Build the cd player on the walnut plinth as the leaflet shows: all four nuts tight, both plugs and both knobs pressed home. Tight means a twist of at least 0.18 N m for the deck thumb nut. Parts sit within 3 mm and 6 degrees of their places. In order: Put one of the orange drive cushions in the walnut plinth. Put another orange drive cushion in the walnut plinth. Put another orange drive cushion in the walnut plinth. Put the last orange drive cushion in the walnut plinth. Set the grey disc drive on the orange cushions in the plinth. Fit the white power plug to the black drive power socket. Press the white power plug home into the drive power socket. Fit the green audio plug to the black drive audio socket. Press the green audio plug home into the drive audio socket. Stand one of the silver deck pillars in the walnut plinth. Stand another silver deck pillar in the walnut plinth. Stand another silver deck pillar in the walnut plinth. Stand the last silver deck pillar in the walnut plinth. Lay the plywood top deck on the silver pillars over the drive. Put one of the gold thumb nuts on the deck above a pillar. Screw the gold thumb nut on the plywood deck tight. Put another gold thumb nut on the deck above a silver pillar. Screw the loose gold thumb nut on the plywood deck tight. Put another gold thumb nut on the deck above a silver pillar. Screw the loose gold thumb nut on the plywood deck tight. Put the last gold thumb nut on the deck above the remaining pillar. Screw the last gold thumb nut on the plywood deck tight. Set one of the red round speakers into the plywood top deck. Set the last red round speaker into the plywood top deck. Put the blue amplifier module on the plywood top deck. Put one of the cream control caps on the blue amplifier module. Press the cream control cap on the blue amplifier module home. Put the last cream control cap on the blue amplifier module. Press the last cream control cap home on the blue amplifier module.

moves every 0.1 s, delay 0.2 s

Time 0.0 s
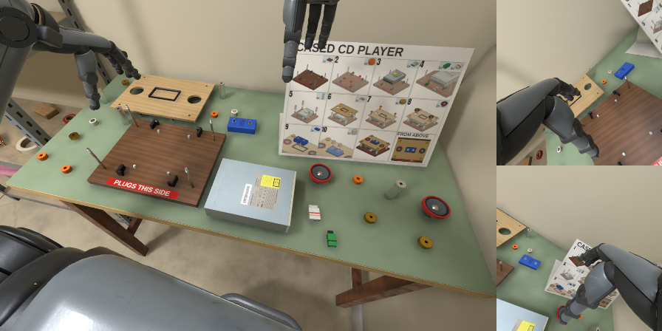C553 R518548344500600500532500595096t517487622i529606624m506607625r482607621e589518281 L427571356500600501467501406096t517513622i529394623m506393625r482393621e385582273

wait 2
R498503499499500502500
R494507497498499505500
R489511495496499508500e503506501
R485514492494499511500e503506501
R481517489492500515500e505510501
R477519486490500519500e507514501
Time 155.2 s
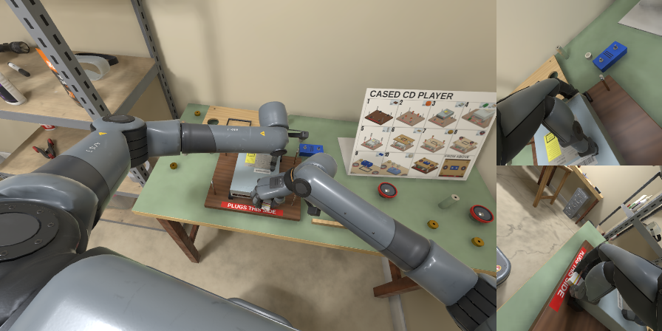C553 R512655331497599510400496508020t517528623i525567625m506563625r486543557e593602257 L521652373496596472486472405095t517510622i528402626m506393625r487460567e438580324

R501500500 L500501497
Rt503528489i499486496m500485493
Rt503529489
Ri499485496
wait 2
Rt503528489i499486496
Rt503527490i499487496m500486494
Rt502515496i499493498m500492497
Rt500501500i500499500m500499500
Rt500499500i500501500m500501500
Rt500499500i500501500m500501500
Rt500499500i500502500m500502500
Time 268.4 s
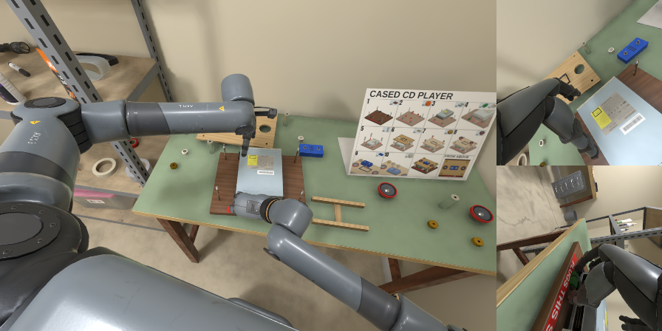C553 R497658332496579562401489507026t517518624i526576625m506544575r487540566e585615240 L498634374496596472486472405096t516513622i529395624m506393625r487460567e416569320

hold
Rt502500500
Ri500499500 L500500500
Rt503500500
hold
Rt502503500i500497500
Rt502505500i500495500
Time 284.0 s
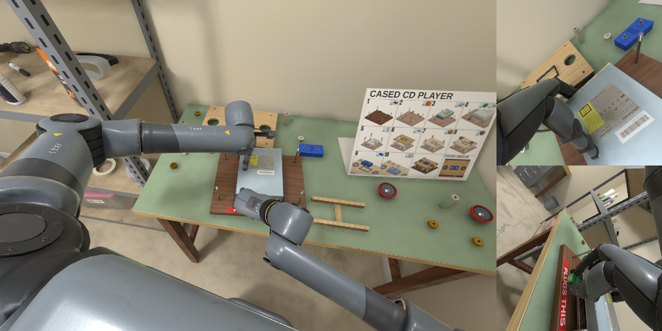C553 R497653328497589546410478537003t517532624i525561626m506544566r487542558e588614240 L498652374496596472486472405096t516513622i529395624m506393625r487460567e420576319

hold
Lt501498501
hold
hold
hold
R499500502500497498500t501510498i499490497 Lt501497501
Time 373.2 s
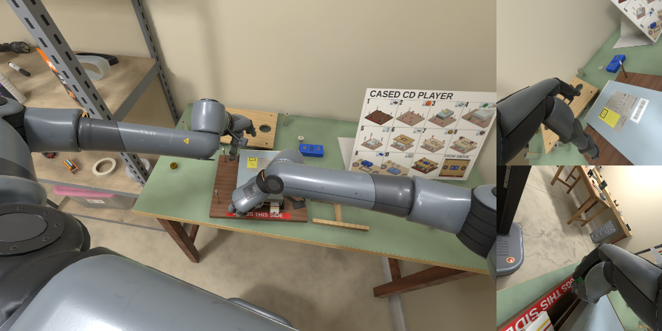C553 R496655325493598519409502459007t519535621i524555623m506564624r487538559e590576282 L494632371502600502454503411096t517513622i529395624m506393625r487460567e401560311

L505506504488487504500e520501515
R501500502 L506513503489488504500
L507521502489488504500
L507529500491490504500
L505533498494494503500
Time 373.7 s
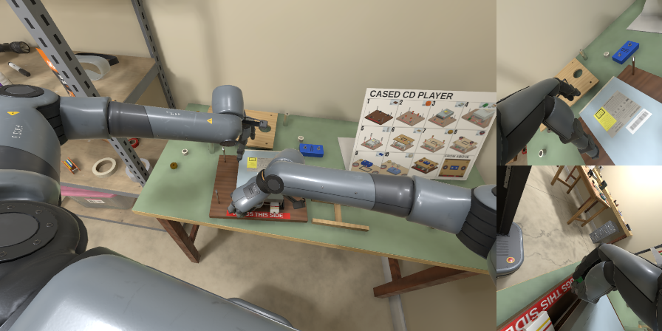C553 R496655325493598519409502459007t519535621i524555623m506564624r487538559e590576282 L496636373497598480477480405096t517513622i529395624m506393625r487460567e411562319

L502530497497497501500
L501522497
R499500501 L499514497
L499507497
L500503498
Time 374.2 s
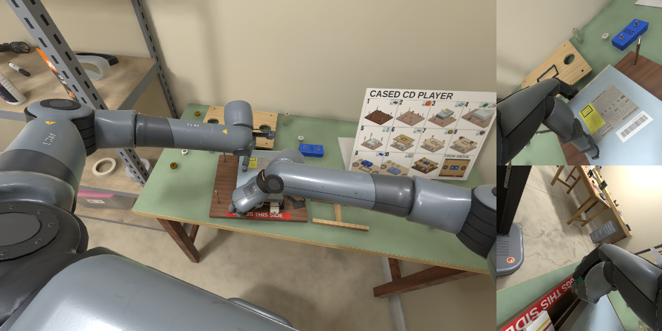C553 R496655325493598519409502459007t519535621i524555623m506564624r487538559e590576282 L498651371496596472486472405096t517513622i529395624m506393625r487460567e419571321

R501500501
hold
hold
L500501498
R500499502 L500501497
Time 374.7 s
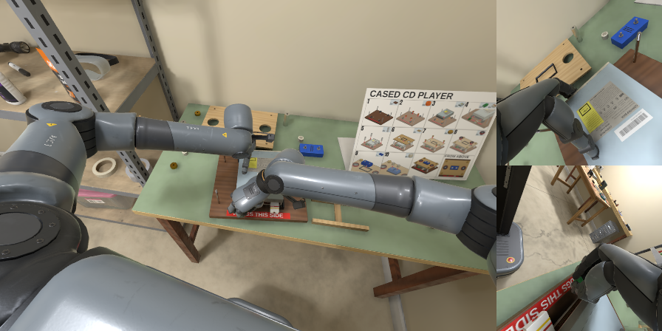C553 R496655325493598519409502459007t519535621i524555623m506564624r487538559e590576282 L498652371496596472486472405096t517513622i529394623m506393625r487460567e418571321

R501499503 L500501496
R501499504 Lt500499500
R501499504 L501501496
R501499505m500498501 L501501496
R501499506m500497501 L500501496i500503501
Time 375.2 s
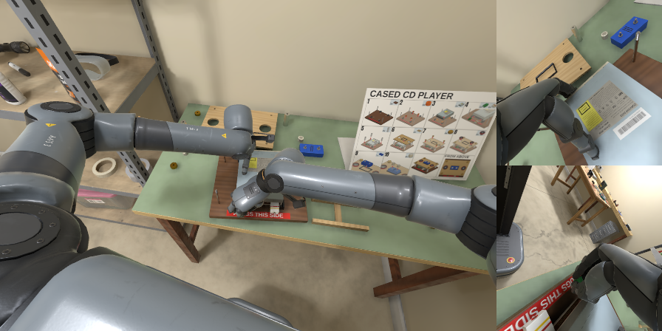C553 R496655325493598519409502459007t519536621i524555623m506564624r487538559e589576282 L498652370496596472486472405096t517513622i529392623m506393625r487460567e418571321

R502498507m500495501 L500501496i500505502
Rm500494500 L501501496
Rt499501500i499494498m500493498 Li499507503
Rm500492496
Lt499500500i499509503
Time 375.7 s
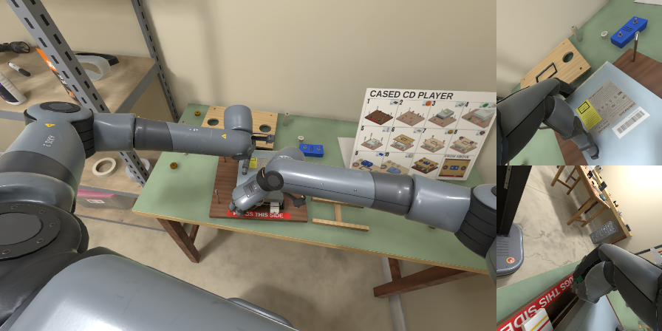C553 R496654326493598518409501459008t519536621i524557624m506564627r487538559e589576282 L498651369496596472487472405096t517513622i530390622m506393625r487460567e418571320

hold
Li499509504
Lt500500499i499509503
L501501497
Lt501500500i499511504
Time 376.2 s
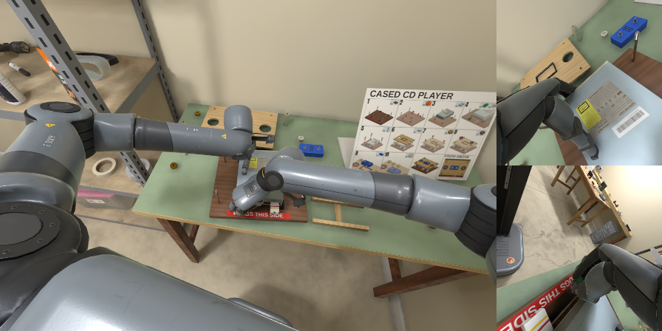C553 R496654326493598518409501459008t519535622i524556624m506563625r487538559e589576282 L498651369496596472487472405096t516513622i529390622m506393625r487460567e418571321

R502500506
R503501506 L500502493t500500501i499510503
R503501507
R503500508 L500501494
R502499509 Li499511504
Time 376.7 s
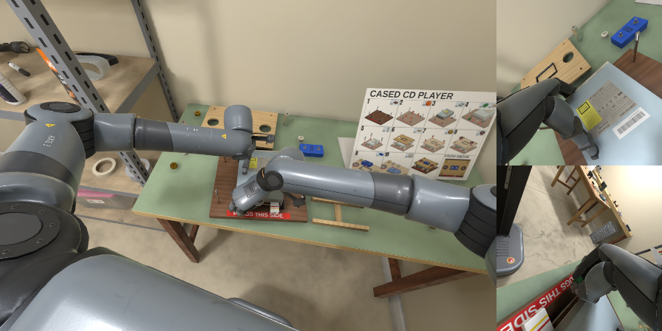C553 R496655326493598518409501459008t519535622i524556624m506563625r487538559e589576282 L498651369496596472487472405096t517513622i529392623m506393625r487460567e418571320

hold
L500502495i499513504
R503500506
Li499514504
hold
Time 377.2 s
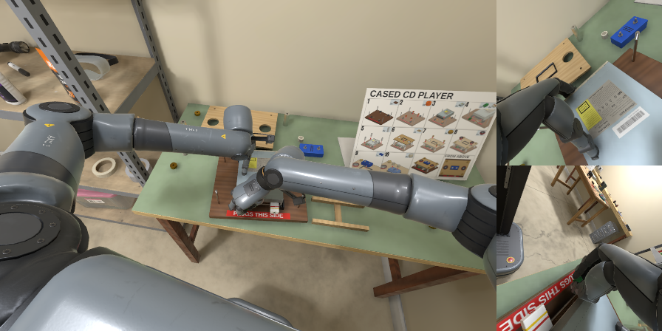C553 R496655326493598518409501459008t519535622i524556624m506563625r487538559e589576282 L498651369496596472487472405096t517513622i529392623m506393625r487460567e418571320

Lt500499500
Li499513504
hold
Li499514504
hold
L501501495
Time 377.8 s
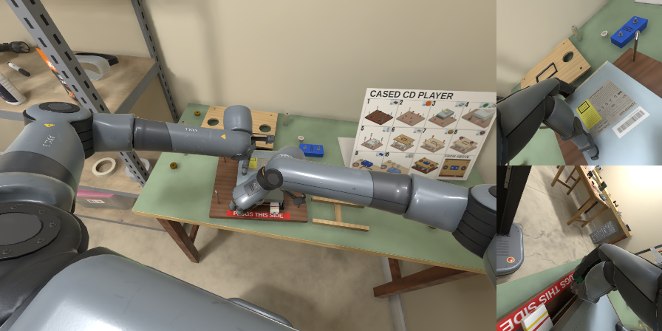C553 R497655327493598518409501459008t518535622i524556624m506563625r487538559e589576282 L498651369496596472487472405096t517513621i529393623m506393625r487460567e418571320

Li499514504
hold
Lt500499500i499514504
Li498515504
Lt500500499i498516504
Lt500501500
L501502494t500500501
R503499507 L501502493
L501501493
R503498508
hold
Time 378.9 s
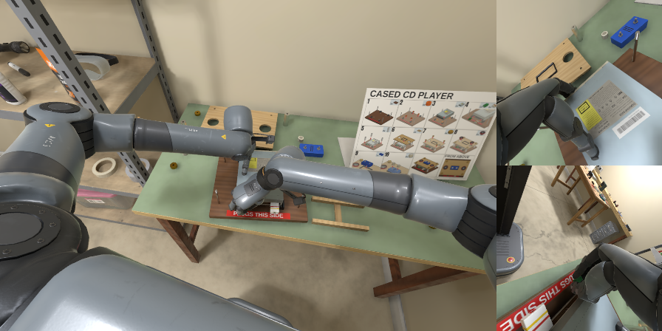C553 R497655327493598518409501459008t518535622i524556624m506563625r487538559e589576282 L498652369496596472487472405096t517513622i529394623m506393625r487460567e418571320

hold
R502499506 L501502495
R501500502e500495502 L501501497
R501500500e501496501 L501501499
R500500499 L501501501
R500500498 L501501502t500498500
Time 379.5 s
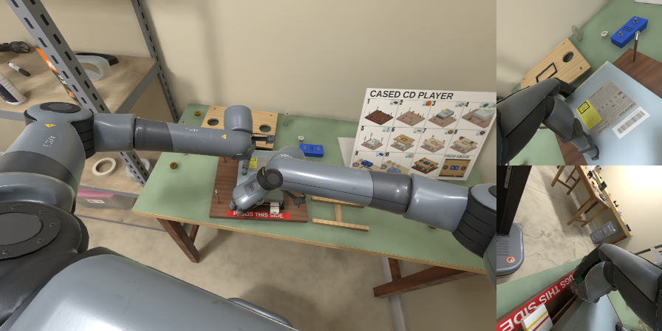C553 R497655326493598518409501459008t518535622i524556624m506563625r487538559e589575283 L498652369496596472487472405096t517514622i529394623m506393625r487460567e418571320

R500500498
R501500498m500502499 L500500499
R501500498 Lt501497501
Rm500503499
Ri500498499m500501499
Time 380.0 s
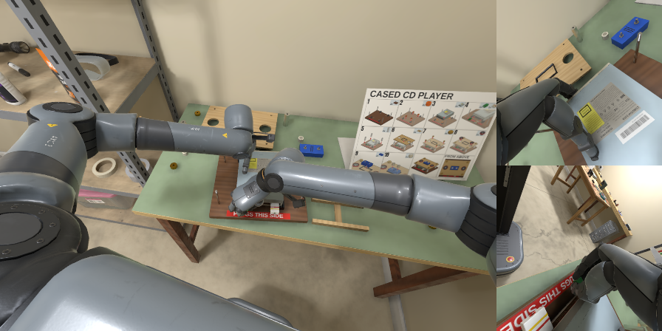C553 R496655326493598519409502459008t518534622i524554623m506562625r487538559e589575282 L498652370496596472486472405096t517514621i528401625m506393625r487460567e419571320

Rm500499499
Ri500499500m500496500 Lt500499500
R499499499 L499500498t500501499
Lt500503498
Lt500504498
Rm500498500 Lt500501501
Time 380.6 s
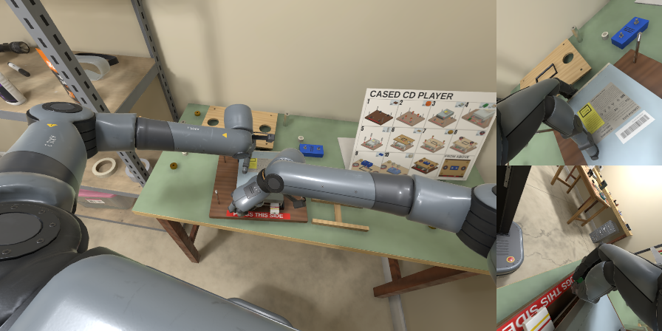C553 R496655325493598519409502459007t518535622i524553623m506564624r487538559e589575282 L498652371496596472486472405096t517513621i528401625m506393625r487460567e418571320

Lt500498502
Rm500497500
Rm500496499 Lt500498501
hold
Rm500496498 Lt500498501
Li499508502
Lt500497501
R500499497 L500500499i499508501
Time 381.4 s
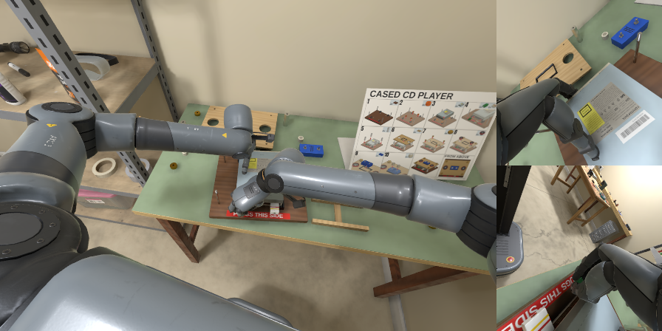C553 R496655325493598519409502459007t518534622i524552623m506563625r487538559e589575282 L498652370496596472486472405096t517514621i528400625m506393625r487460567e418571320

R500499496 L500501500i499507501
Rm500500499
hold
hold
Rm500499500 L500500499t500496501
Rm500498500
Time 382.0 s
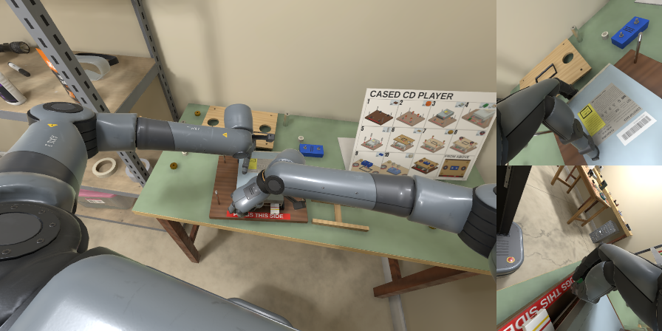C553 R496655325493598519409502459007t518534622i524552623m506564624r487538559e590575282 L498652371496596472486472405096t517514621i528403626m506393625r487460567e419571321

Rm500497501
hold
R500500500
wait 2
Li500503501
R501501501
hold
Lt500496501
Rm500499497 Li500502500
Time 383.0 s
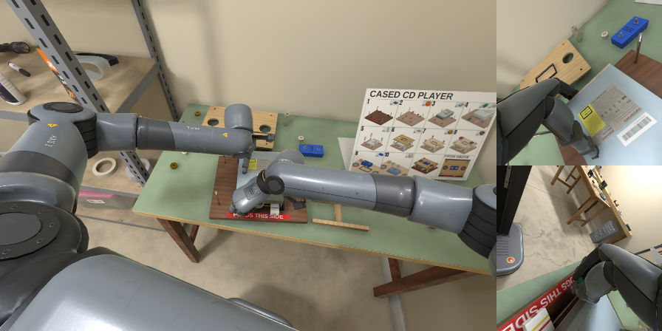C553 R497655325493598519409502459006t518535622i524552623m506563626r487538559e590575282 L498652371496596472486472405096t517513622i528403626m506393625r487460567e419571321

Rm500499496
R500500500 Li500501500
Rm500497496 Li500501500
Rm500496498
Rm500495500
hold
Lt501496500
hold
Rm500500502
L500499502
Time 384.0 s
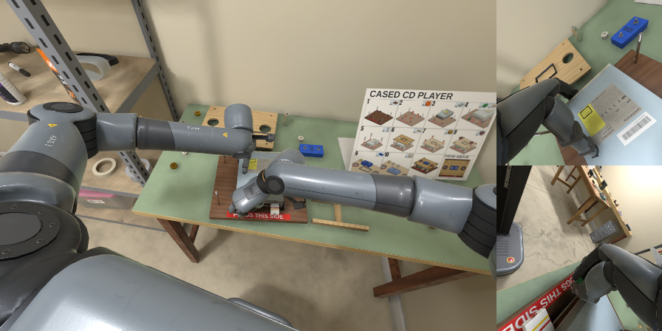C553 R496655325493598519409502459006t518534622i524552623m506563624r487538559e590575282 L498652371496596472486471405096t517511622i528402625m506393625r487460567e419571321

Rm500500503 L500494508t500497501i500502501e502494503
Rm500499501 L501485511i500502501
Rm500498499 L501471508t500502501i501493499
Rm500497496 L500463504t499505500i501491498
R500500499 L500465502i501491498
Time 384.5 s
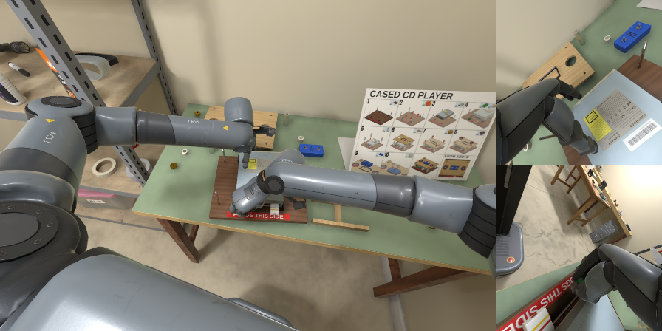C553 R496655325493598519409502459007t518535622i524552623m506564627r487538559e590575282 L498647374496596472486472405093t517508622i528404626m506393625r487460567e419569322

R499500498 L499476501
R499500497 L500488500
Rm500499501 Lt500501500
R500500498
Rm500498502
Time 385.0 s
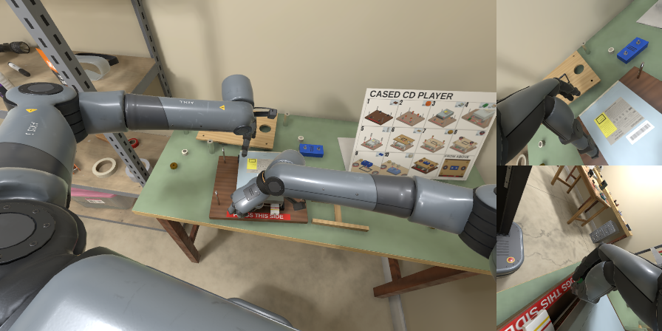C553 R496655324493598519409502459007t518534622i524552623m506563624r487538559e590575282 L498634374496596472486472405096t517512622i529394623m506393625r487460567e417563322

hold
Rm500497500
Rm500497498
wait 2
Rt498493500i501513502m500511501
Rt498488499i501512501m500515500
Rt497485499i501513501m500515500
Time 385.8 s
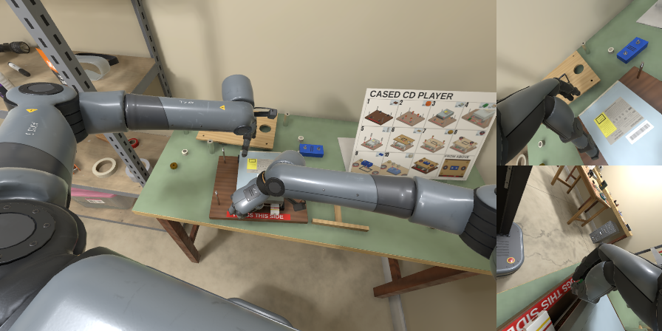C553 R496655324493598519409502459007t518534622i524552623m506563625r487538559e590575282 L498634374496596472486472405096t517513622i529394623m506393625r487460567e417563322

Rt499494501i501511501m500505499
Rt500501502m500497499
Rm500495499
Ri500502500
Rm500498500
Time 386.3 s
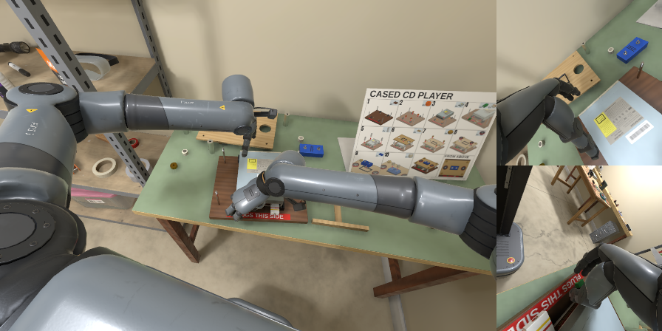C553 R496655324493598519409502459033t516523623i526571625m506575625r487538559e590575282 L498634374496596472486472405096t517513622i529394623m506393625r487460567e417563322

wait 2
R500490494500502500500
R500480488500505500500
R499476489500510500500
R499477493500514500500
R499476496500515500500
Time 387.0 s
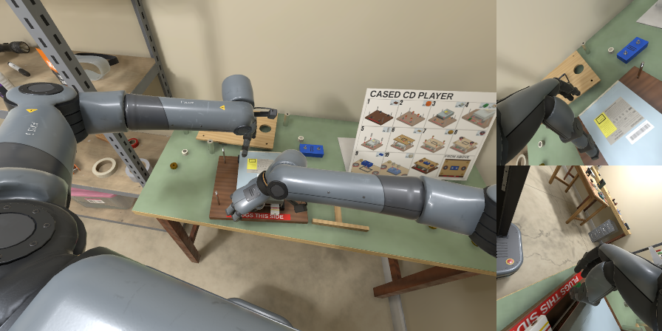C553 R496651321494598520407502463030t516525623i526572625m506572625r487538559e593573281 L498635374496596472486472405096t517513622i529394623m506393625r487460567e417563322

R499477497500515500500
R499478497500515500500e510494494
R499481496500514501500e508497494
R500488497500508501500
R500496499500503500500
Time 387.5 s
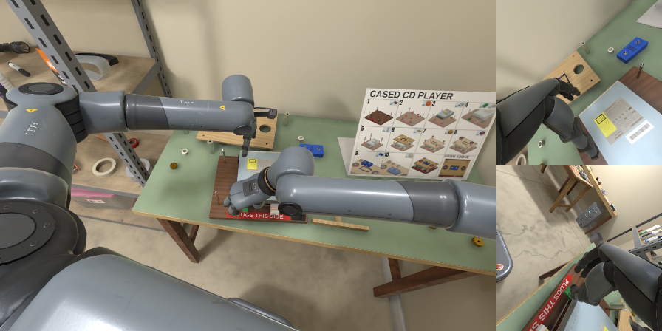C553 R496638319499598520401502489030t516525623i526572625m506572625r487538559e599569278 L498635374496596472486472405096t517513622i529394623m506393625r487460567e417563322

hold
hold
hold
hold
hold
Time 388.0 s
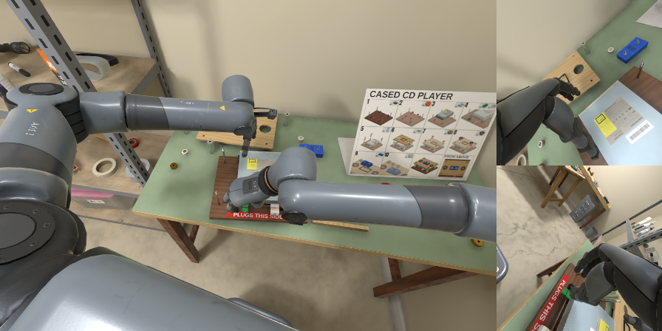C553 R496635318501598520400501497030t516525623i526572625m506572625r487538559e601568277 L498635374496596472486472405096t517513622i529394623m506393625r487460567e417563322

Rt500496501i500505501m500502500
Rt500485502i501516502m500511501r500500501
Rt501472501i502524501m500523502r500501504
Rt501467498i503528498m500530500r500501505
Rt501475496m500525498
Ri501511497r500502504
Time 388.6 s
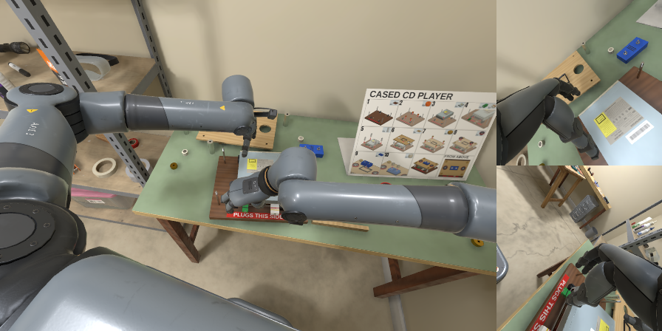C553 R496635318501598520400501496066t516506626i528591627m506588627r487538561e601568277 L498635374496596472486472405096t517513622i529394623m506393625r487460567e417563322

hold
hold
hold
Rt500499500
R504498502500502500500t500511502i499492501m500495500 L500494500501501500500
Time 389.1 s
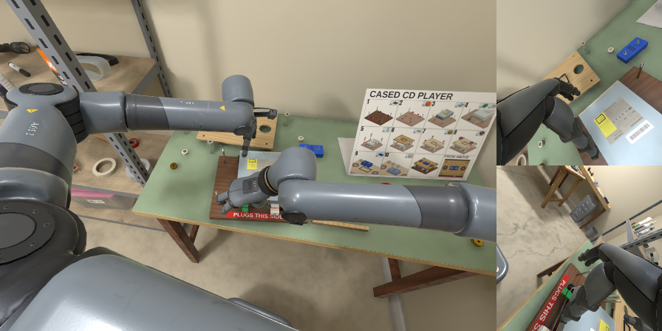C553 R496635318500598520400501496096t517488622i529606623m506607624r487540566e600568277 L498635374496596472486472405096t517513622i529394623m506393625r487460567e417563322

R515493511500507500500t500517502i499486501m500490500 L498478500502504500500
R527489521499512500500t500517501i499485501m500487500 L495462499504508499500
R536492526498515500500t500512500i499487500m500487500 L492454496508511498500e478475490
R541497527498518500500t500511500i499487500m500487500 L490452494511512497500e474471486
R543500525499519500500t500511500i499488500m500487500 L488455492512511496500
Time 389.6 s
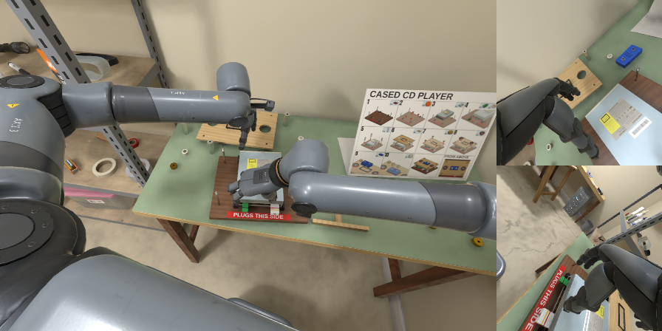C553 R504632324503598519400501509074t517504624i528592625m506596624r487540566e604567275 L496624374495597477478477405096t517513622i529394623m506393625r487460567e414559321

R544502523499519500500t500510500i499488500m500488500 L487458492512511495500
R545504522499519500500t500505500i500495500m500488500 L486462495509512496500
R545506519499518500500t500503500i500495500m500495500 L487470497505511498500
R546508516499518501500t500502500m500495500e511497483 L493483500502506499500
R547510514499519501500t500503500e510498483
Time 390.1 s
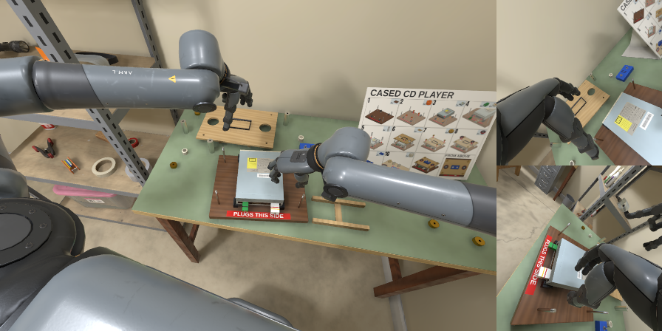C553 R528632338508599514410501543044t517516624i526576625m506577624r487540566e612565266 L490600372499600499456498410096t517513622i529394623m506393625r487460567e400544310

R548512512499519501500t500507499i500496499m500496499e510503481
R549512509499519501500t500499500i500500501m500500501 L500501500500500500500
R549512507499518501500t499500500i500501500
R548512505499518501500t500498500m500501500
R549513503499519501500m500499500
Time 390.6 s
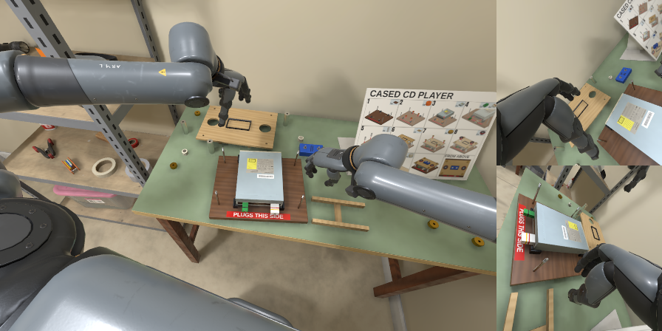C553 R554638344510599508430501572037t517520623i526573625m506574624r487540566e618566255 L489598371500600500453500412096t517513622i529394623m506393625r487460567e397542307

R549512502499519501500
R550512500499518501500
R551511499500518501500
R550511497500518501500
R550510496500519501500
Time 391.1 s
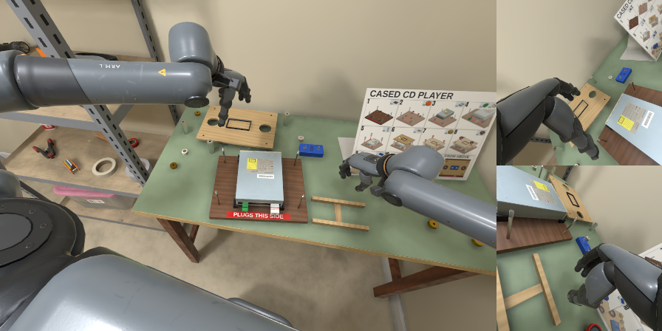C553 R581645346509600503459501591038t517519623i526574624m506574625r487540566e622568246 L489598371500600500453500412096t517513622i529394623m506393625r487460567e397542307

R551508496500519501500e503499488
R551506495500518501500
R551504493500518501500
R552503492500519501500
R552499492500519501500
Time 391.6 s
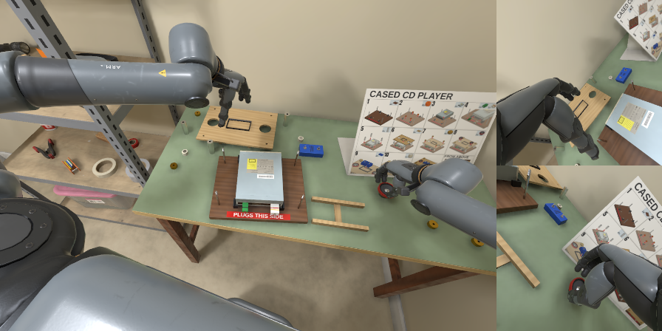C553 R609650344506600499492501600038t517519623i526574624m506574625r487540566e624569238 L489598371500600500453500412096t517513622i529394623m506393625r487460567e397542307

R551497491500519501500
R551494490501519501500
R551492490501519501500
R551491489501518501500e502493495
R549492489501517501500e502492498
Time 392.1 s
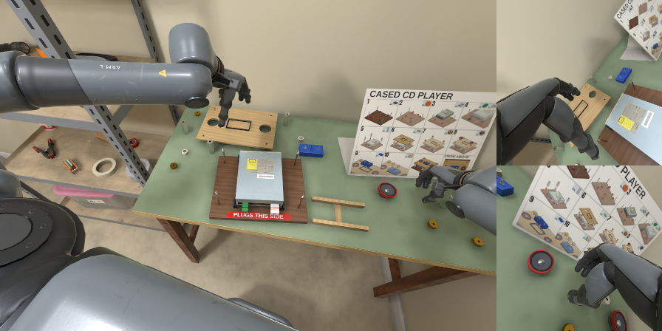C553 R637649340502600498528501596038t517519623i526574624m506574625r487540566e625568233 L489598371500600500453500412096t517513622i529394623m506393625r487460567e397542307

R542494490500515501500
R531497492500512501500
R516500496
R505501498500502499500
hold
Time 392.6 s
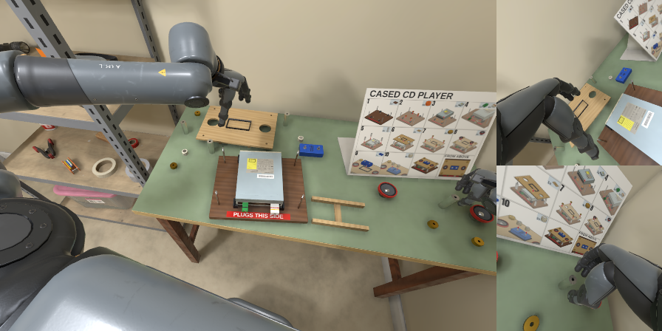C553 R659646335499600499553502585038t517519623i526574624m506574625r487540566e626565232 L489598371500600500453500412096t517513622i529394623m506393625r487460567e397542307

hold
hold
R499507506
R499515511
R500521508
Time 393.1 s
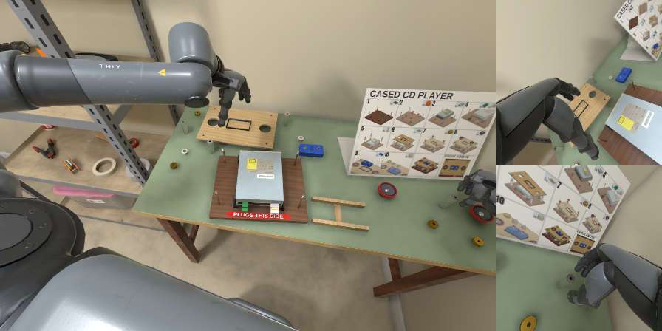C553 R659646335500600499554501584038t517519623i526574624m506574625r487540566e626566232 L489598371500600500453500412096t517513622i529394623m506393625r487460567e397542307

R500522503
R500521499
R500517499
R500510499
R500503500
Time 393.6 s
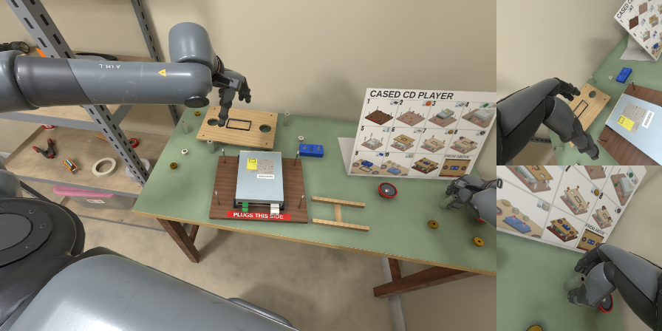C553 R659657338500600499554501584038t517519623i526574624m506574625r487540566e623573237 L489598371500600500453500412096t517513622i529394623m506393625r487460567e397542307

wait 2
R500500500t500502500i500498500m500497500
R500501500t500504500i500496500m500495500
Ri500496500m500495500
Rt500504500i500496500m500494500
Rt500503500i500496500m500494500
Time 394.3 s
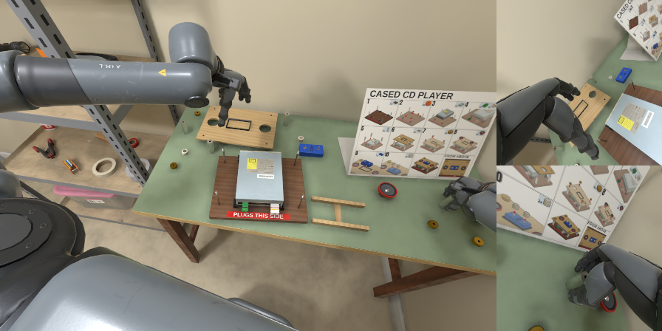C553 R659659338500600499554501584035t517520623i526573624m506571625r487540566e622575238 L489598371500600500453500412096t517513622i529394623m506393625r487460567e397542307

Rt500503500i500496500m500494500
Rt500503500i500496500m500494499
Rt500504500i500496500m500494500
R500501499t500504500i500496500m500495500
Rt500504500i500496500m500495500
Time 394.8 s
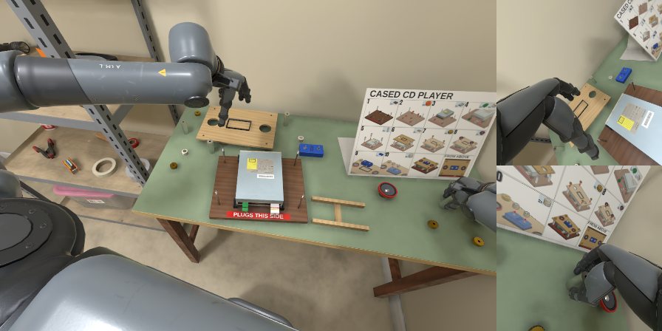C553 R659659338500600499554501584023t517525623i525567624m506563625r487540566e622575238 L489598371500600500453500412096t517513622i529394623m506393625r487460567e397542307

R500500500t500504500i500496500m500494500
Rt500499500i500495500m500500499
Ri500497500m500501499
Rt501511497i500497498m500495497r500500499
R498498500t502521494i500494497m500490496r500500497
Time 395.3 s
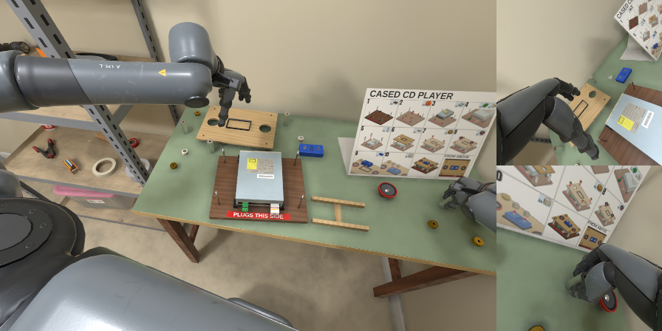C553 R659659338500600499554501584015t517528624i525561625m506557625r487540566e622575238 L489598371500600500453500412096t517513622i529394623m506393625r487460567e397542307

R491487499500497500500t501514497i500497499m500493498
R482477498500493500500t501514496i499494498m500493497r500500497
R466477497500488500500t501516495i499491497m500491496r500500497
R452484496500485501500t501518494i499490496m500490495r500500497
R446488496500484501500t501520493i499489496m500489494r500500497e505486486
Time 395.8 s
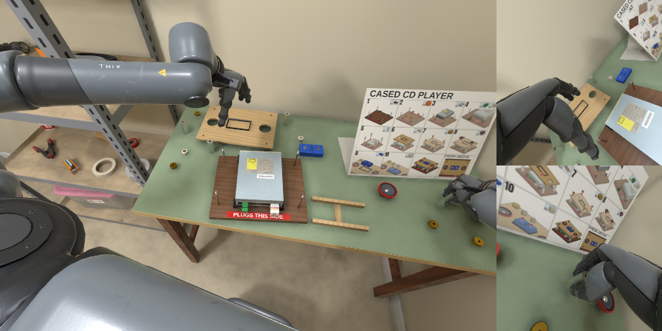C553 R655655337500600499549501587012t517530623i525562625m506557625r487540563e624571235 L489598371499600500453499412096t517513622i529394623m506393625r487460567e397542307

R445490496500483500500t502523492i499488496m500488494r500500497e504487489
R445492497500484500500t502524491m500487494e502492492
R445492497500486501500r500501498e501496495
R445492498500488501500r500501498e500499497
R445492498500489500500e500501500
